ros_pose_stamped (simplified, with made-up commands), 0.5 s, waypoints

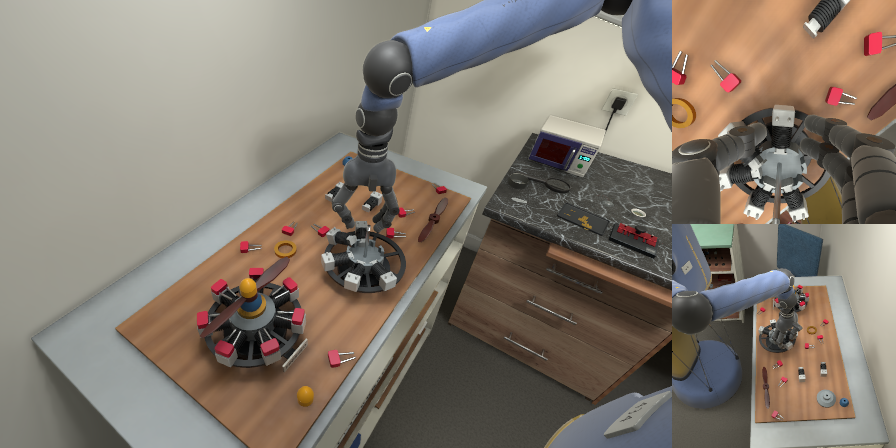R 684 -236 97, 0 1 -100, -61 -79 0, 42, tips 0 -32 176, 15 34 178, -15 31 178. Base. Camera 249 267 672, 54 -51 -66, -66 -75 4
pose: {position: {x: 0.6844, y: -0.2365, z: 0.0966}, orientation: {x: -0.947, y: 0.321, z: 0.002, w: 0.003}}
gripper: {position: 0.0425}
thumb: {thumb_x: 0.0000, thumb_y: -0.0325, thumb_z: 0.1760}
index: {index_x: 0.0152, index_y: 0.0337, index_z: 0.1779}
middle: {middle_x: -0.0152, middle_y: 0.0313, middle_z: 0.1776}
base: {forward: 0.0000, left: 0.0000, turn_left: 0.000}

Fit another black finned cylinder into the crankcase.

pose: {position: {x: 0.7646, y: -0.3527, z: 0.0867}, orientation: {x: -0.819, y: 0.574, z: 0.000, w: -0.001}}
gripper: {position: 0.0517}
thumb: {thumb_x: 0.0000, thumb_y: -0.0374, thumb_z: 0.1765}
index: {index_x: 0.0152, index_y: 0.0364, index_z: 0.1778}
middle: {middle_x: -0.0152, middle_y: 0.0364, middle_z: 0.1775}
